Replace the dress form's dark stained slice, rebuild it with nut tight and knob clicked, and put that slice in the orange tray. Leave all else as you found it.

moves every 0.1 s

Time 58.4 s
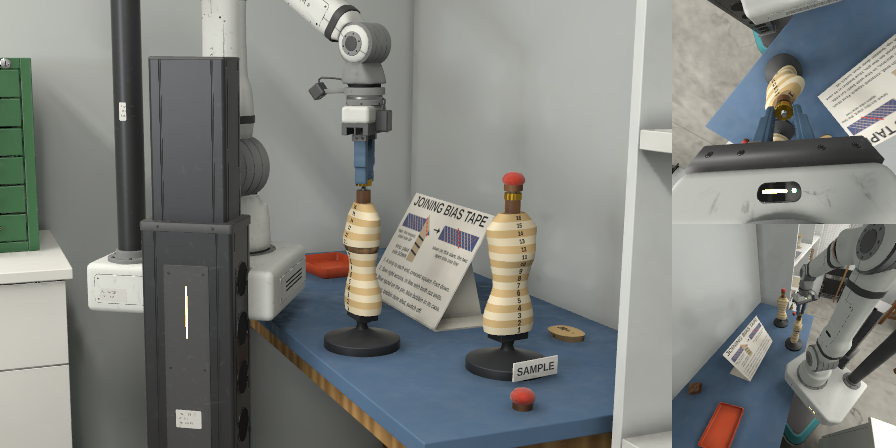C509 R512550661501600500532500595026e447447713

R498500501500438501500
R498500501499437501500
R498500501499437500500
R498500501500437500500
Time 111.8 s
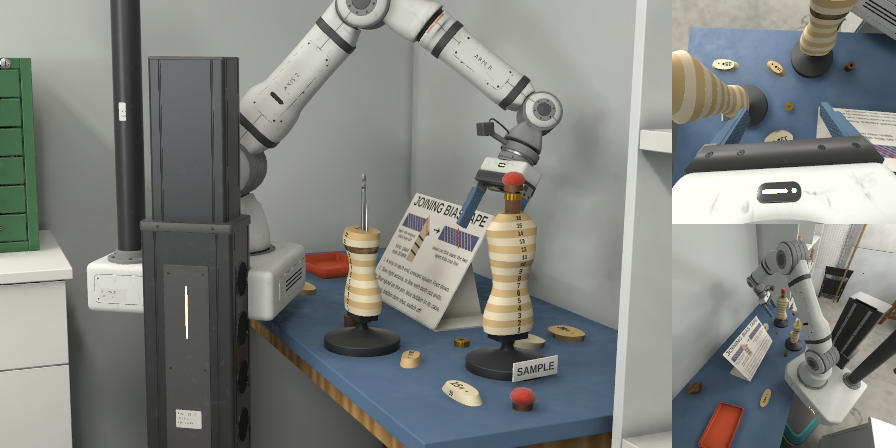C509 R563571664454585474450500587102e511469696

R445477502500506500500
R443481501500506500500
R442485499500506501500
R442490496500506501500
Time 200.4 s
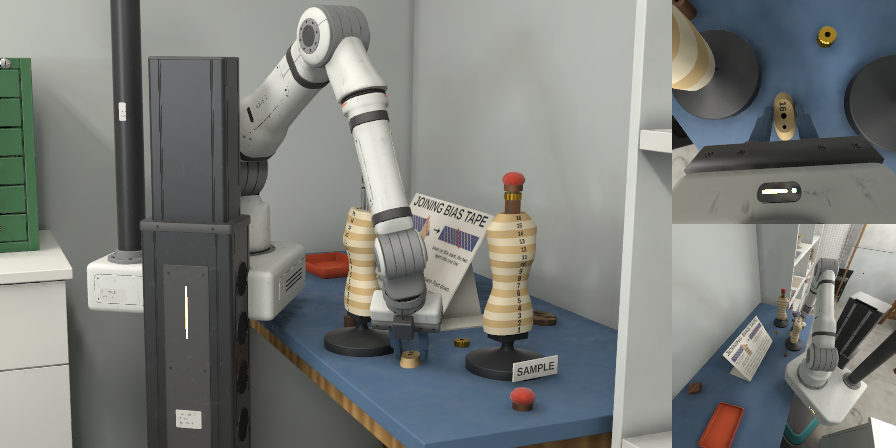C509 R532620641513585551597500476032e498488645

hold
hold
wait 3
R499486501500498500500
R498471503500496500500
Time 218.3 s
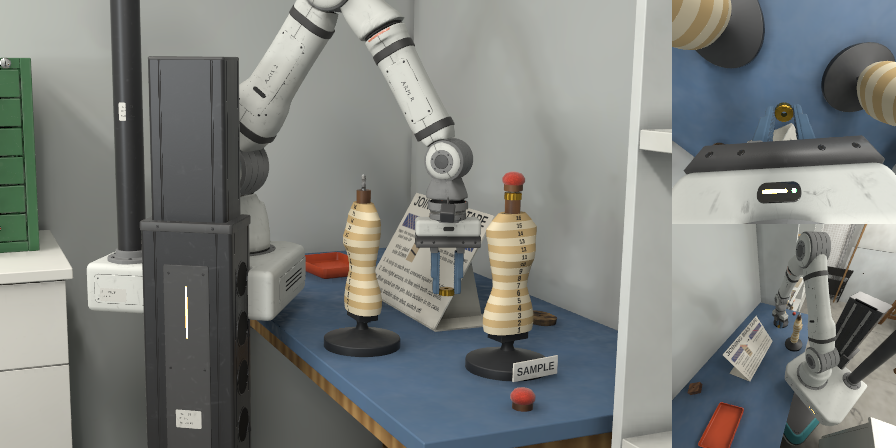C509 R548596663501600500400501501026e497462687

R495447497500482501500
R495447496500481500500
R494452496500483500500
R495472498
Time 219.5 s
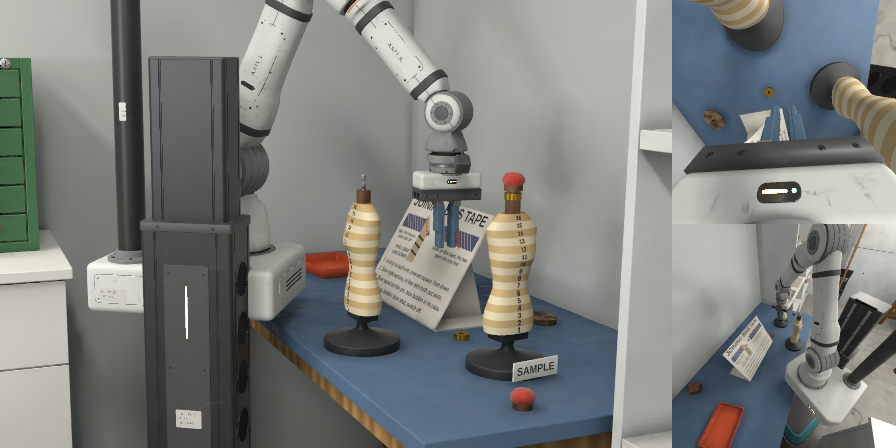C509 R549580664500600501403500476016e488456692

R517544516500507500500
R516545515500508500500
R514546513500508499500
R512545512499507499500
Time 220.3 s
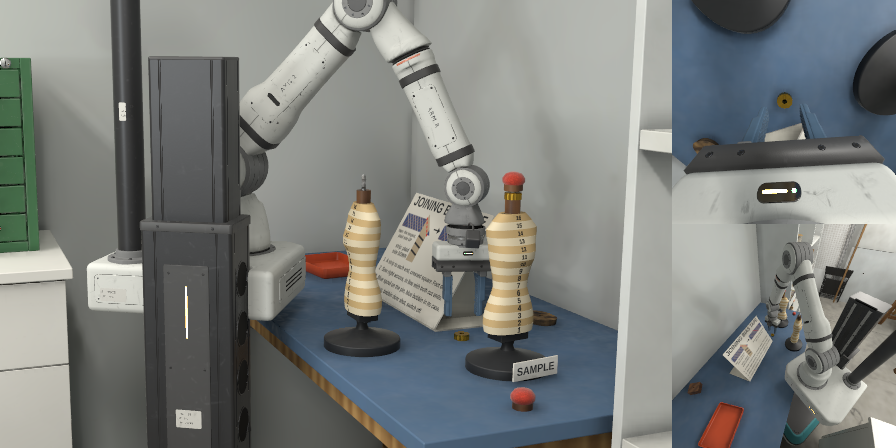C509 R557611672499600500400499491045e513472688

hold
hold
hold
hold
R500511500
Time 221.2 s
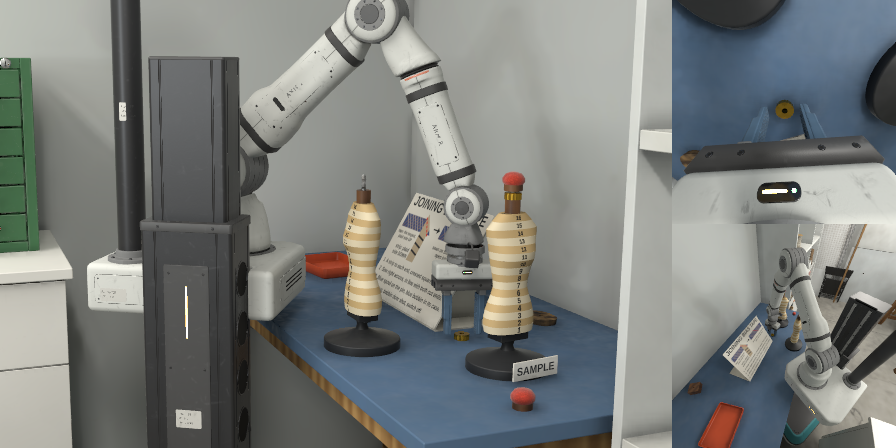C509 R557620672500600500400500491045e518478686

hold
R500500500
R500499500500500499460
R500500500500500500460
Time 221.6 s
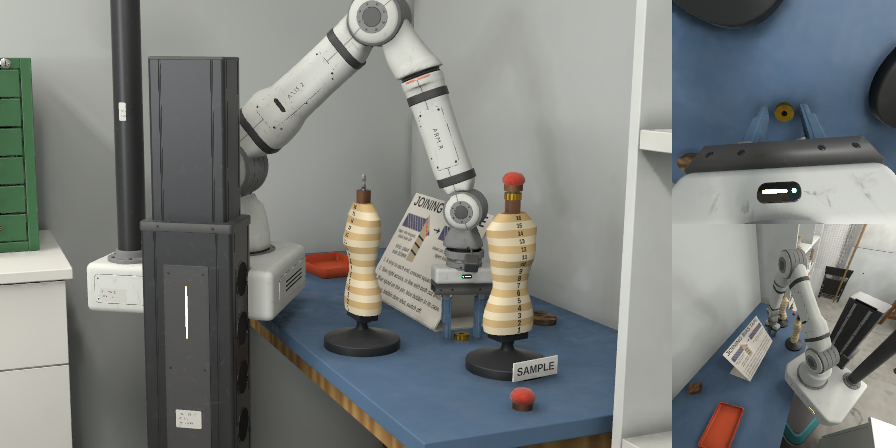C509 R557621672500600500400500491043e519478686

R500500500500500500460
R500500500500500500466
R500500500
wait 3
R500500500500500500514
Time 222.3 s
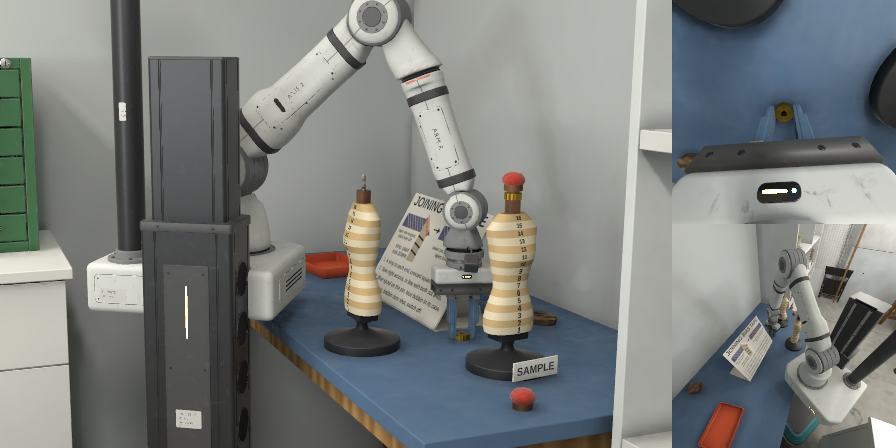C509 R557621672500600500400500491025e519479686

R500499500
hold
hold
hold
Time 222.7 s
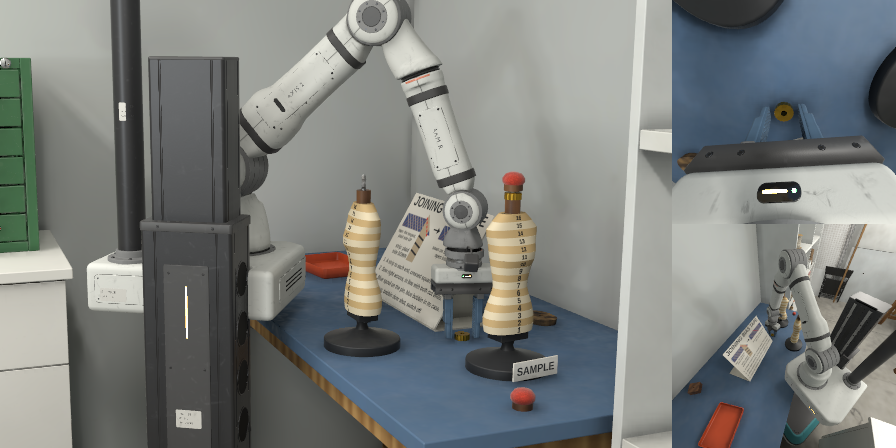C509 R557621672500600500400500491039e519478686

hold
R500500500500500500504
hold
R499494497497504500500
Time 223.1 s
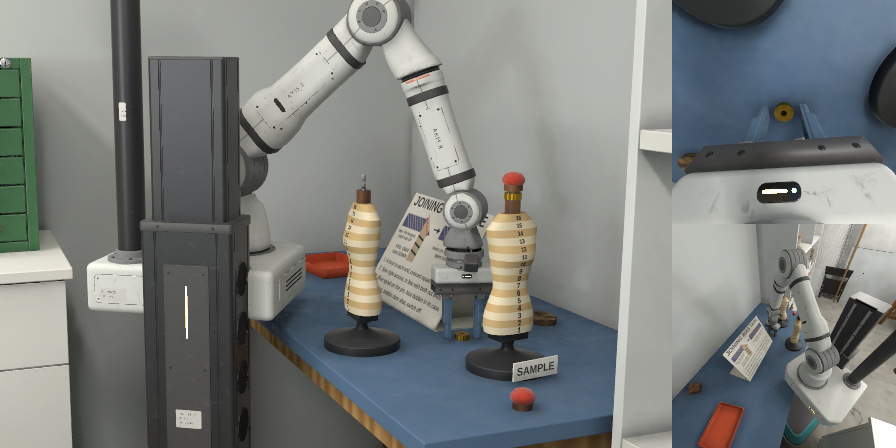C509 R557621672500600500400500491043e519478686

R498483492493511500500
R497474486489517500500
R497471480486521501500
R497469475483527503500
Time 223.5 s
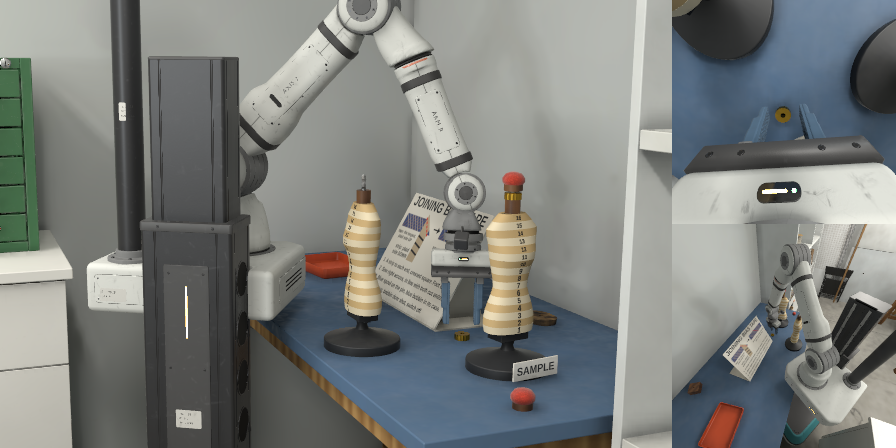C509 R556614668499599489400500508043e514473689

R499466472480533505500
R503464473477537509500
R508463477477539513500
R514470489479539515500
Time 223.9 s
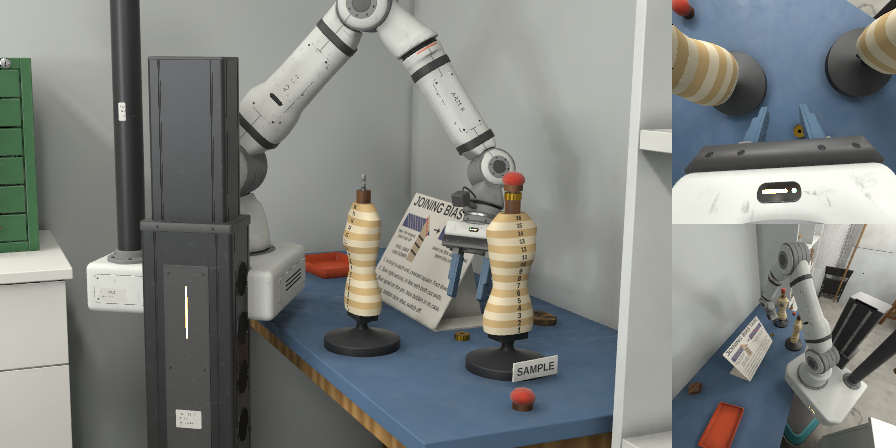C509 R556600657478592467415499553043e515473692

R519480504482537517500
R517497518485537520500
R509514529488538522500
R497529533491539524500
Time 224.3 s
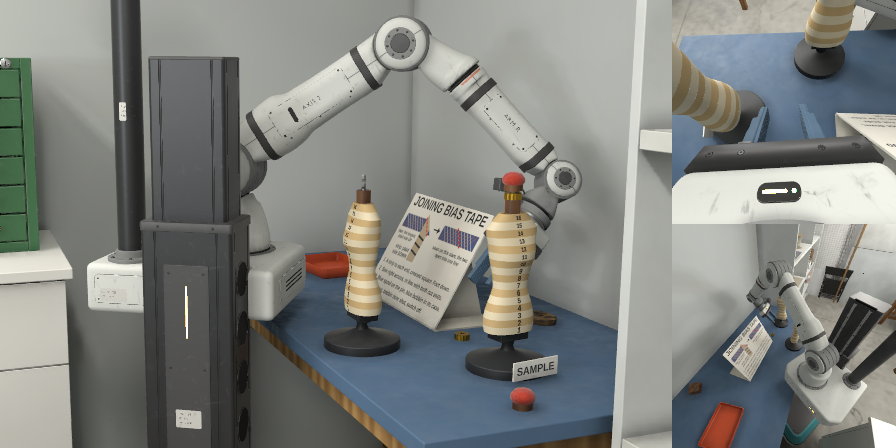C509 R563595661434569472461500592043e533493693

R486539532494539525500
R482541525498533521500
R483537515500521514500
R488525508501510506500
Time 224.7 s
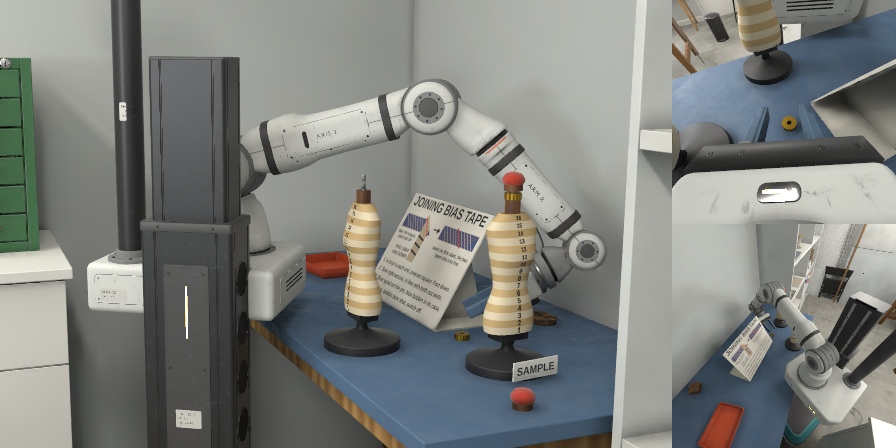C509 R558610671411546503504501600043e544519686

R494513504
hold
hold
hold
R500507500
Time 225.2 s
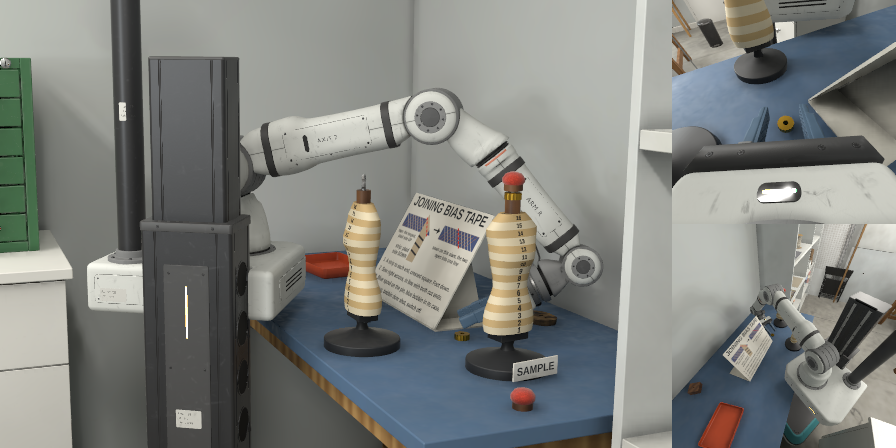C509 R556613672411545506507500600043e544522686

R500514500
R501516501500500501500
R501512500
R500507500
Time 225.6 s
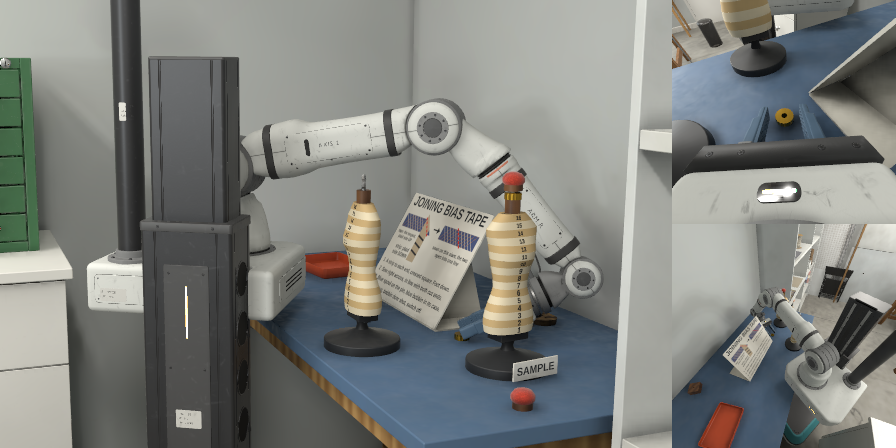C509 R556618672410544506507500600043e545527685

hold
hold
R500500500500500500460
R500500500500500500460
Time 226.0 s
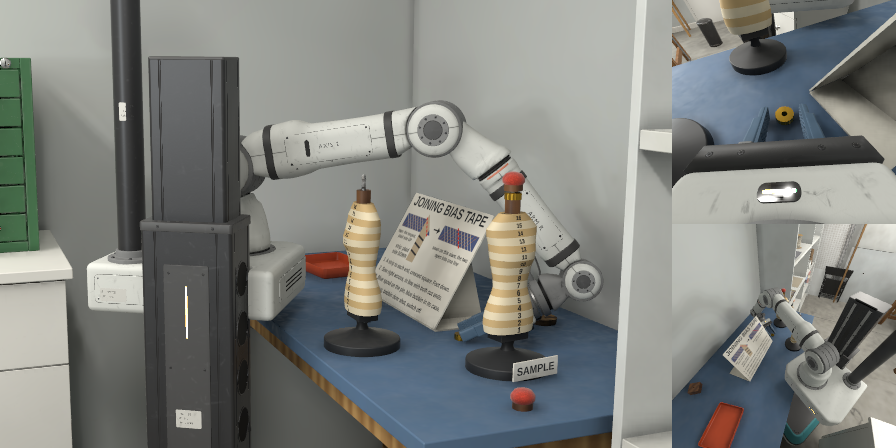C509 R556620672410544506507500600038e545527685

R500500500500500500460
R500500500500500500467
hold
hold
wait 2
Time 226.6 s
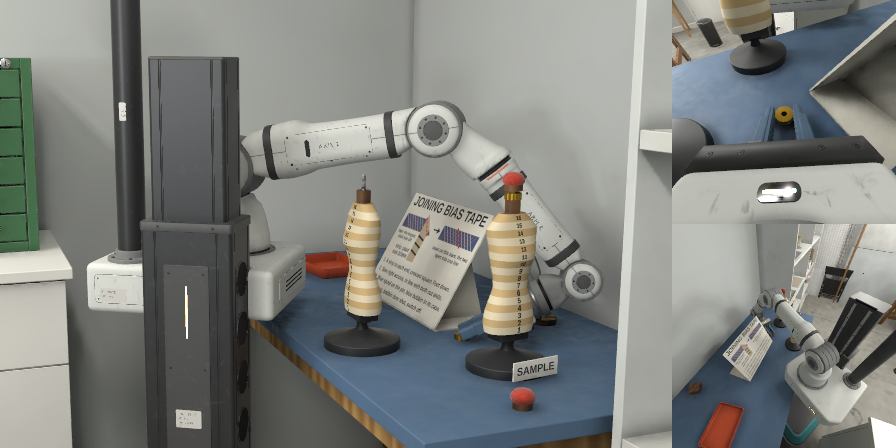C509 R556620672410544506507500600025e545527685

R502487499500499494500
R506473498500497485500
R517464494499495471500
R528464491500493459500
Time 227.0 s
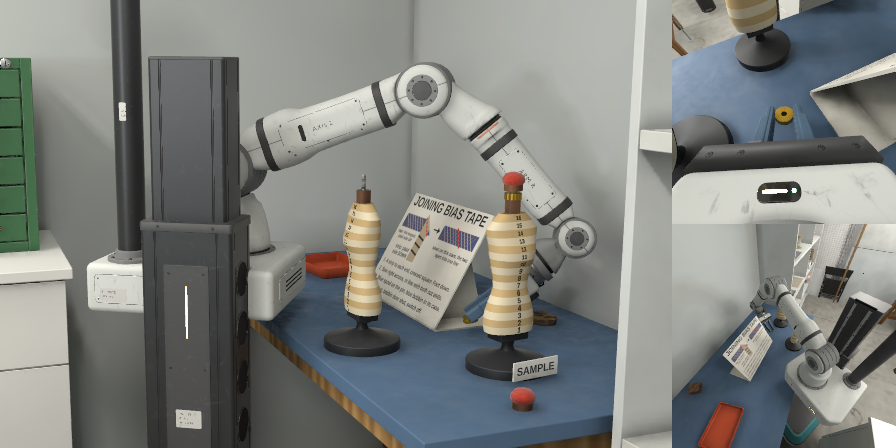C509 R561609670426568501502500600025e540510687

R538468490502492453500
R543474490503492451500
R548482492504492451500
R550487494506492451500
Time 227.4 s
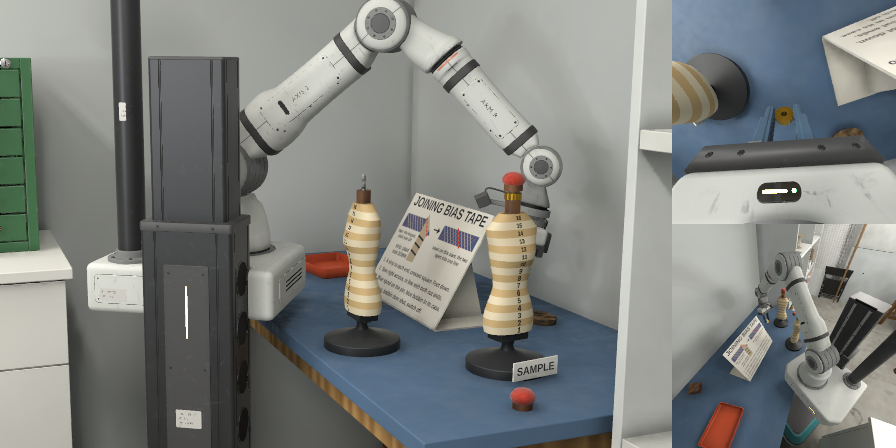C509 R579600666487599499490499599025e522481688

R546493498506492457500
R540498499506494464500
R532502501505495472500
R524504501505496478500
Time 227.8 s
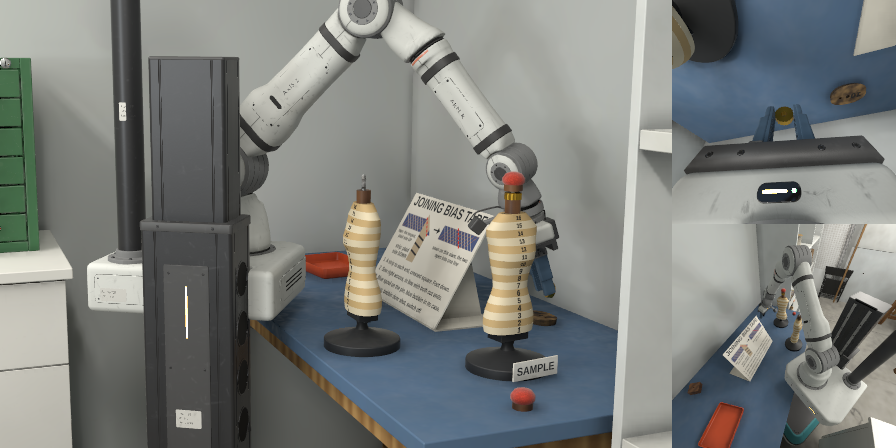C509 R594599666534594507481500598025e515475685

R519506503504497482500
R516507503504498485500
R514508504504497486500
R513508504504497486500
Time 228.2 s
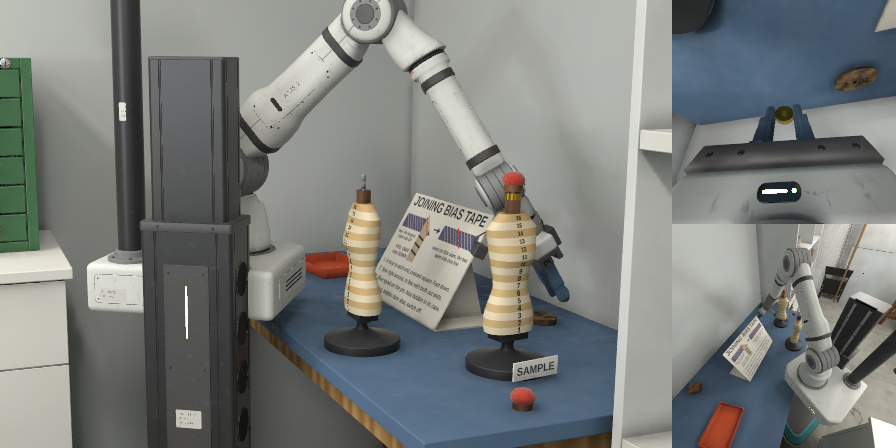C509 R600602667552584513477500597025e517478682

R514510506504497484500
R516512507505497481500
R516519509506496478500
R516530512507496475500
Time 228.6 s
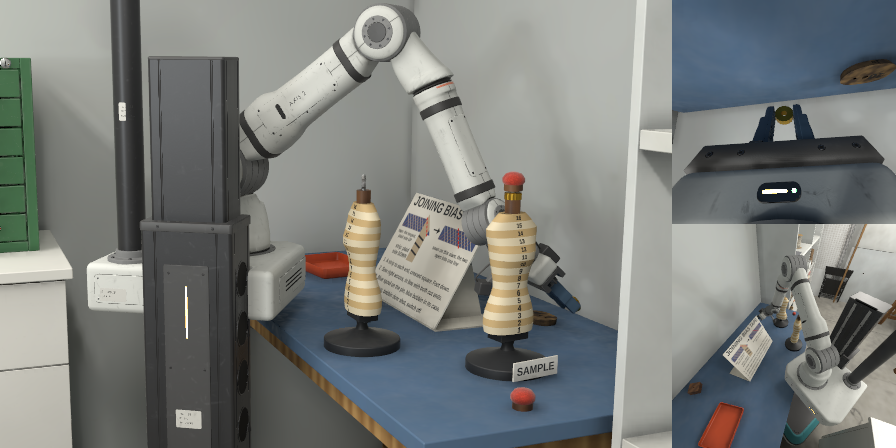C509 R606608671572566521472499596025e522485678

R513534510506497479500
R507529505
R501519502501499496500
R499512501
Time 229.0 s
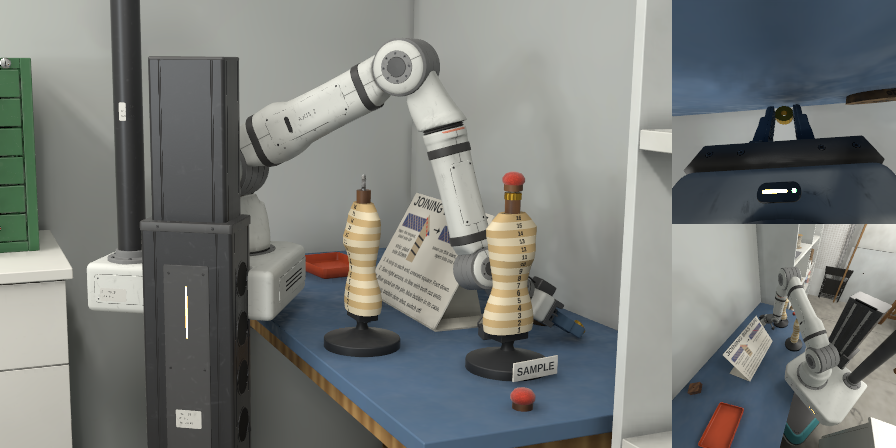C509 R609619673580554525470500595025e530500673

R500507500
hold
R500500501
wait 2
R500501500
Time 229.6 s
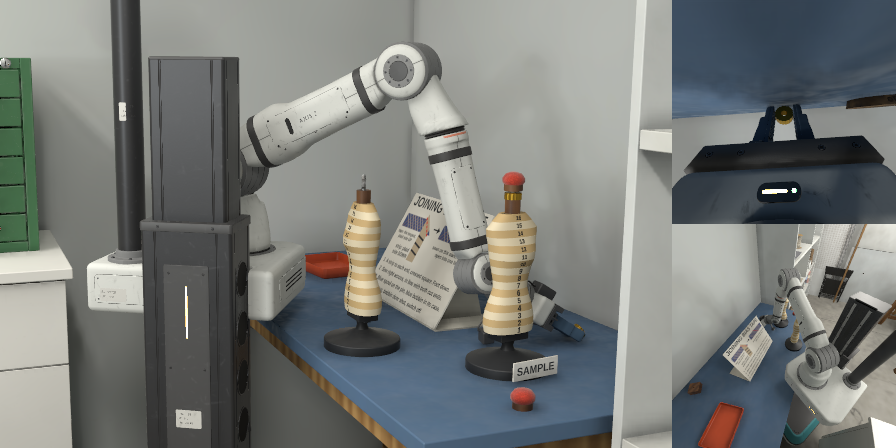C509 R609620673580554526470500595025e531502672

R500502500
R500502500
hold
hold
R500501500500500501514
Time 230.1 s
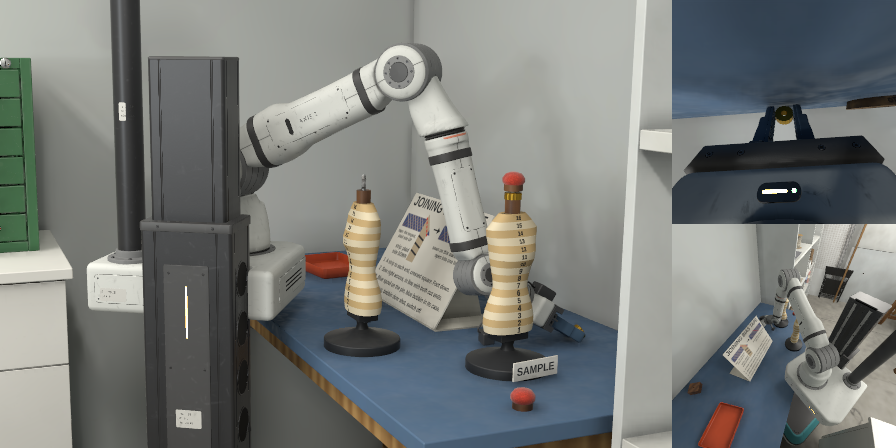C509 R609621673580554526470500595025e531502672

R500500500500500501518
hold
hold
hold
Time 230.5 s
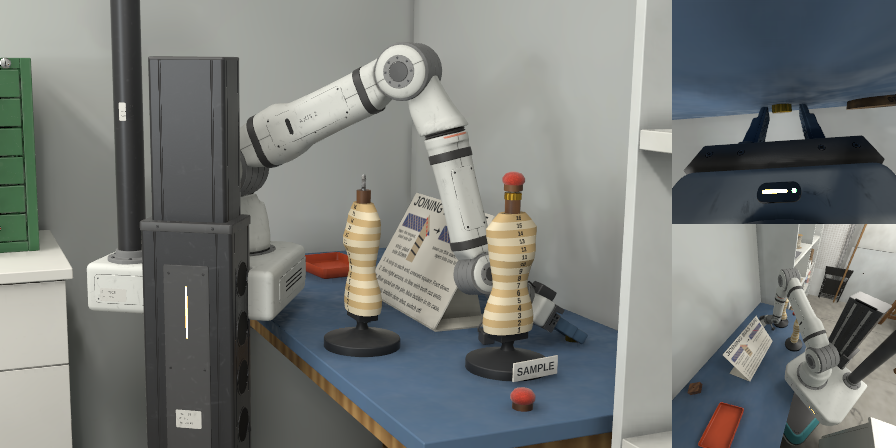C509 R609621673580554526470500595043e531502672

R500498502
R500488508499497502500
R500478516498493505500
R498475523496485509500
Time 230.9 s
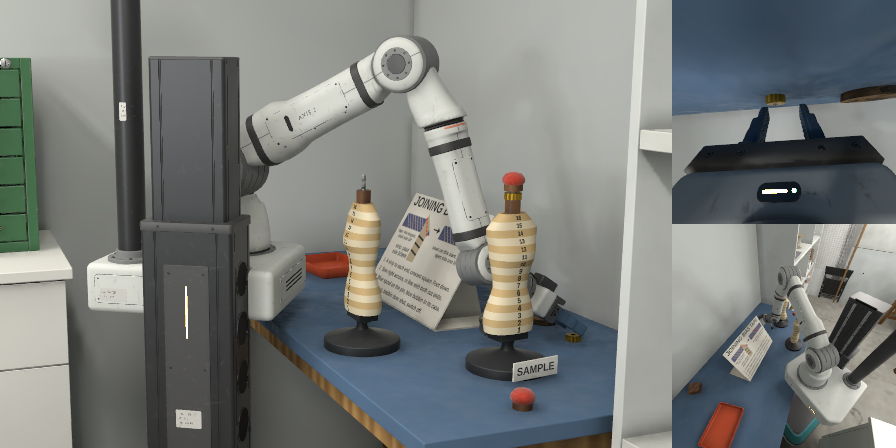C509 R609616676577557529465500594043e529497675

R497478527493479514500
R496481523491477515500
R495482518489477514503
R494482513488476514500
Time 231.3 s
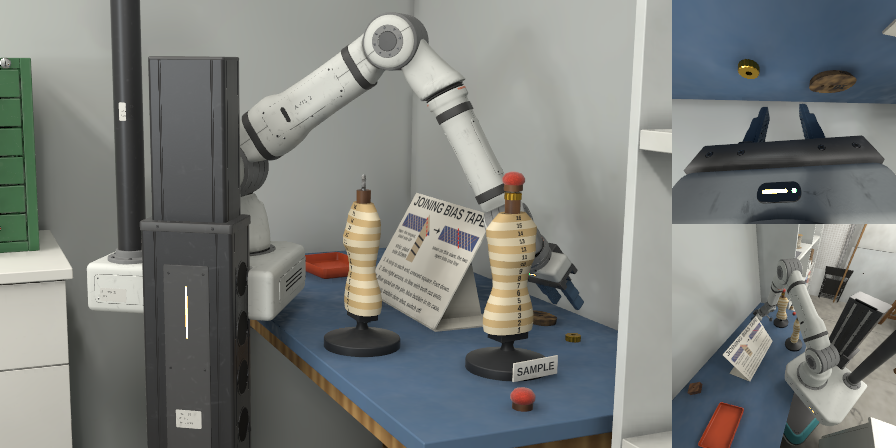C509 R607608685553574541438500579043e526488681

R495480508487475513500
R493478500484472513500
R493477489480469513500
R494483476477468512500
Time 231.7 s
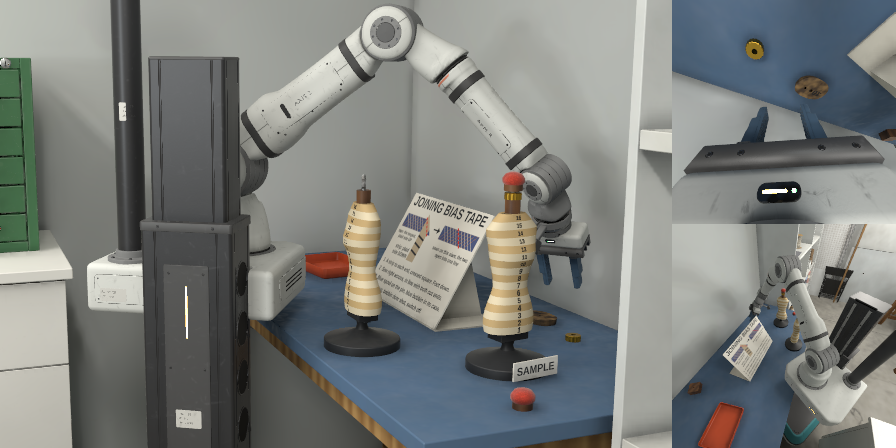C509 R605598686522590538413501549046e525485686

R497495468475467509500
R501515468474466506500
R505532474475466504500
R506539486482476502500
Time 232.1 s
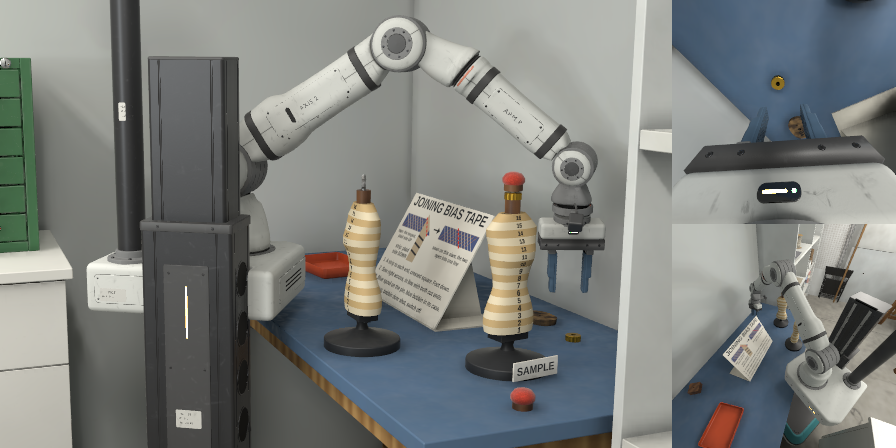C509 R605602673501600509400501503046e530491688

R505534495490487500500
R501520499
R500508500
hold
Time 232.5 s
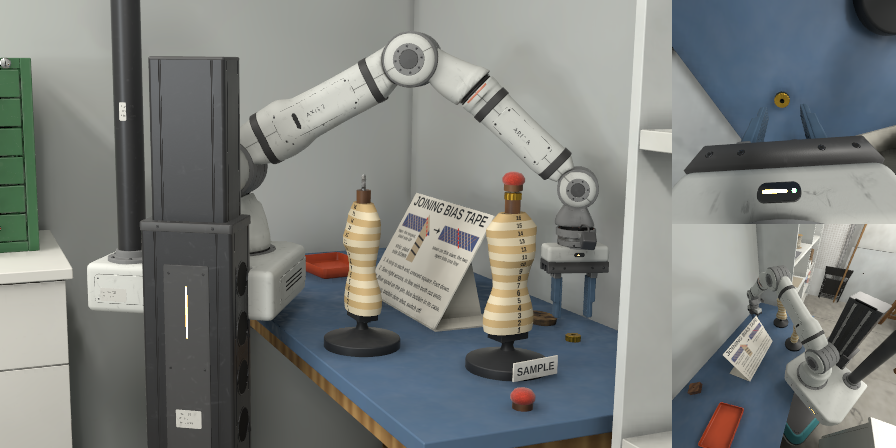C509 R607612672500600500400500492046e534497690

R500500501
hold
hold
R502511498
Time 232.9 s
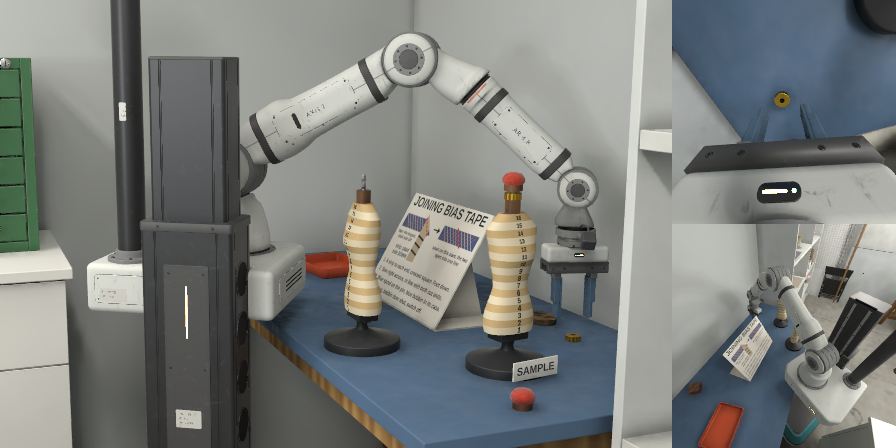C509 R607612672500600500400500492046e534497690

R503522497
R503526498
R501520499
R500511500
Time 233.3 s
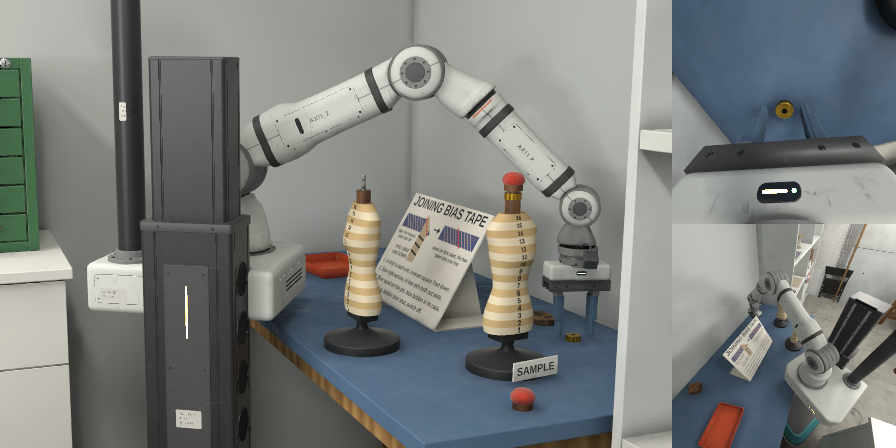C509 R608621671500600500400500492046e537503689

hold
hold
R499500500500499500460
R500500500500499500460
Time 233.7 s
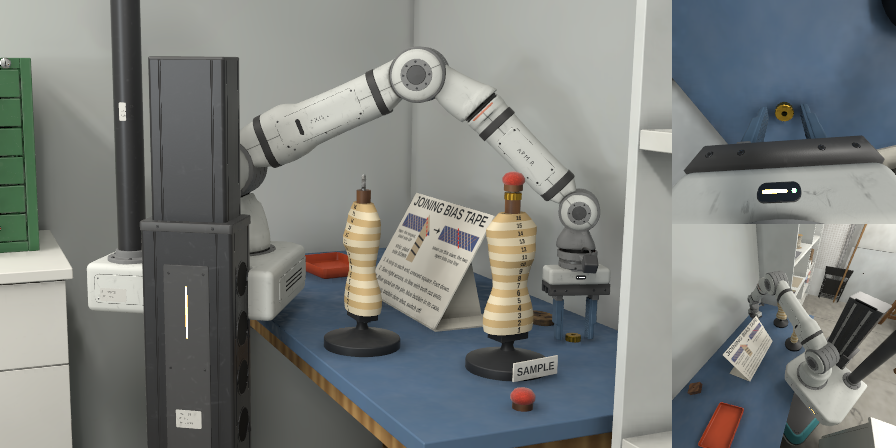C509 R608622671500600500400500491046e538503689

R500500500500500500460
R500500500500500500461
hold
hold
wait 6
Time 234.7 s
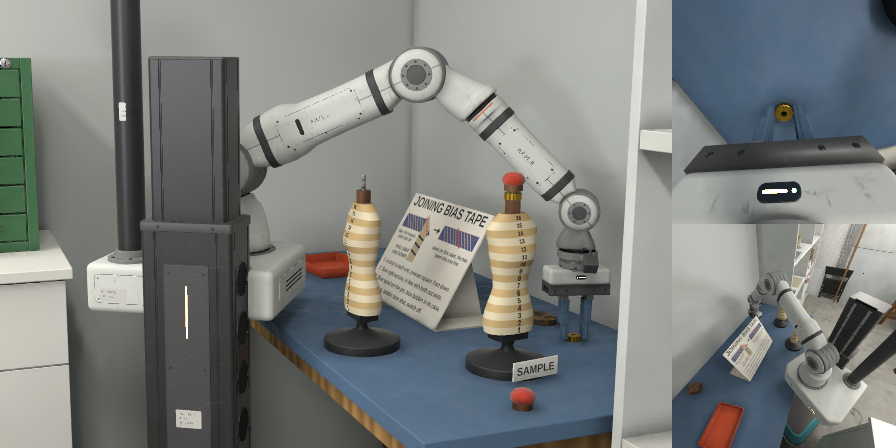C509 R608622671500600500400500491026e538503689

R493487499500499500500
R485473499500498500500
R475461499500496500500
R467458499500494501500
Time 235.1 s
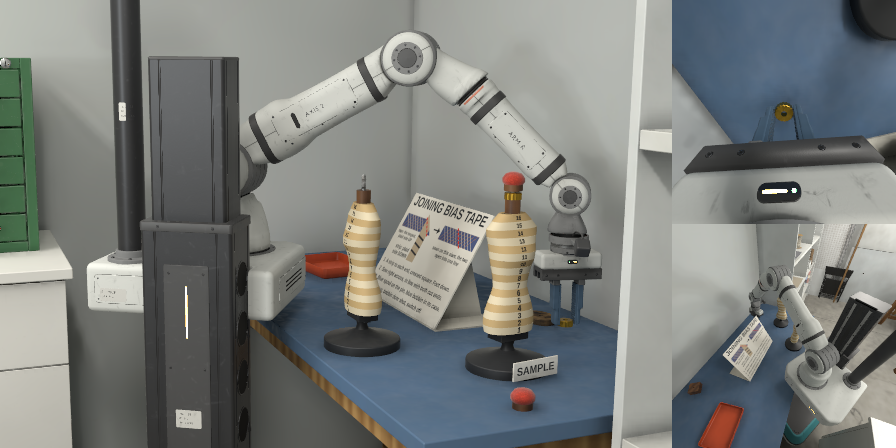C509 R604615671501600500401501489026e532494689

R462458499500492501500
R460458500500492500500
R461457502500491500500
R463456504500491501500
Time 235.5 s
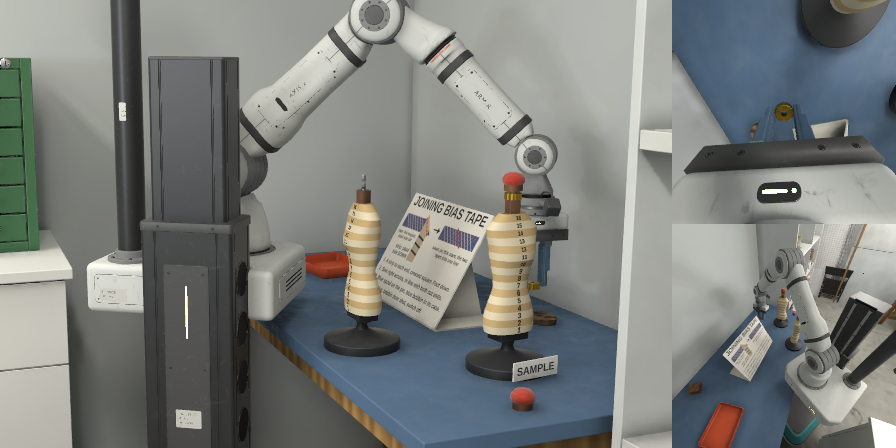C509 R588597671501600500402501478026e517475691

R462457503500491501500
R461458500500490501500
R459460496500490501500
R457462494500490501500
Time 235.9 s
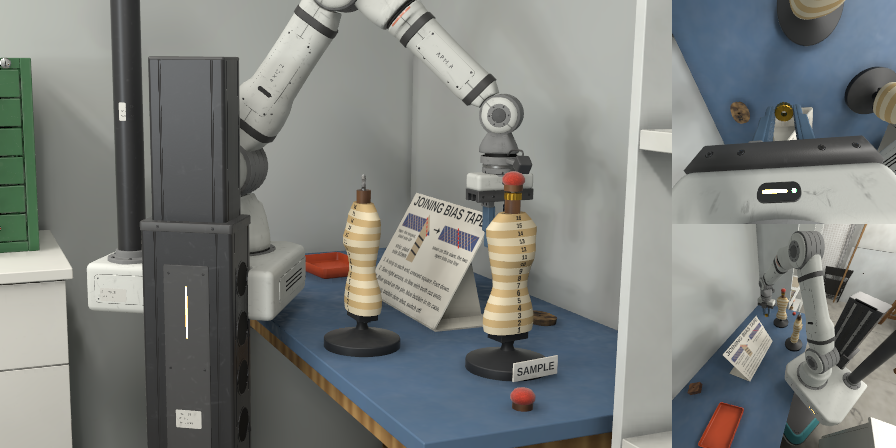C509 R570578672501600500407500463026e500462694

R455464493500490501500
R454466492500490500500
R453468491500491500500
R453469491500491501500
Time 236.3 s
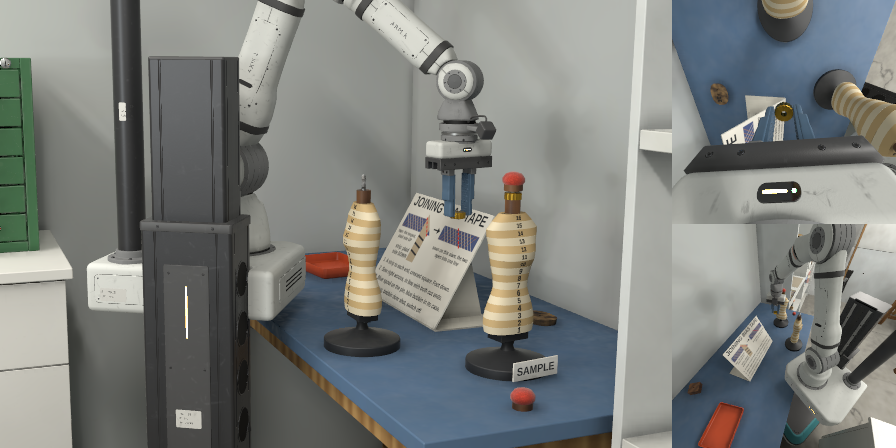C509 R551564669501600500413501451026e479452698

R453469490500491501500
R452470490500492501500
R451471490500493501500
R451472490500493501500
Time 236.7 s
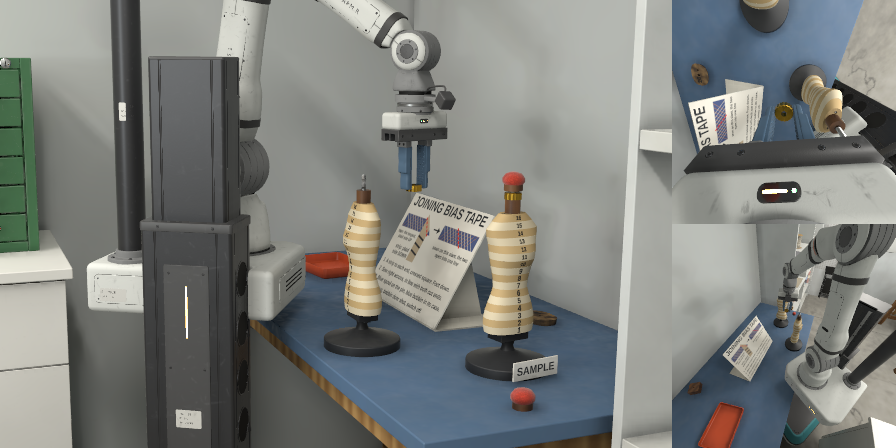C509 R531551665501600500419501441026e459448705

R452475489500495501500
R455481490500497501500
R467492493
R481503496
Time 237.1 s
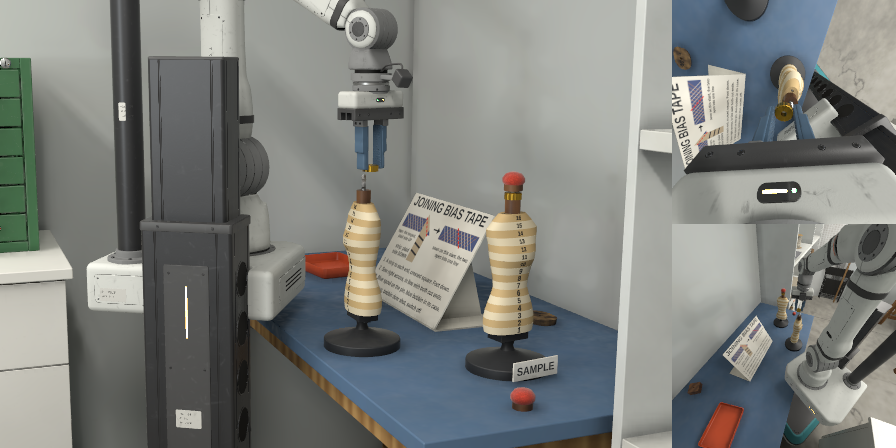C509 R514544662501600500422501437026e445447714

R493508497
R498506498
R500505499
hold
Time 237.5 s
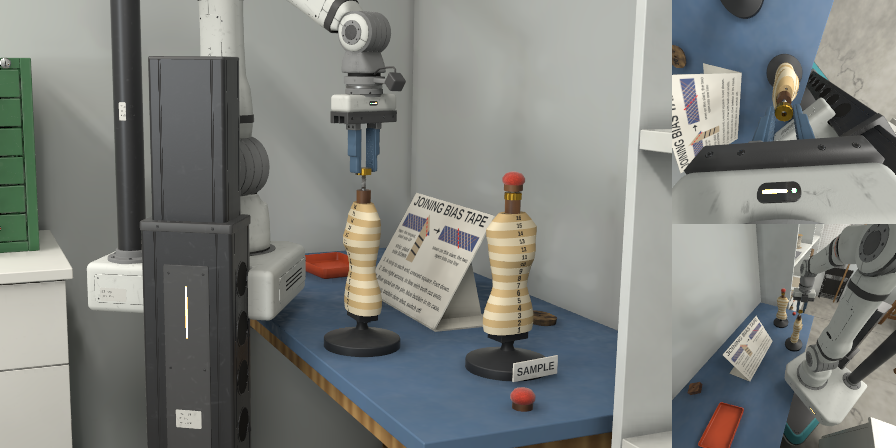C509 R512545662500600500422500437026e445447714

hold
R500501499
R500498499
hold
hold
